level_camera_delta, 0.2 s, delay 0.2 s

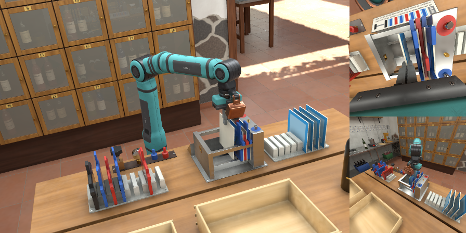R 134 728 1296, -6 100 -2, 96 6 27, 2. Base. Camera 1829, -5 46 88, 99 12 0

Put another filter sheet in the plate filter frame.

R500528500500500500498 B500500500
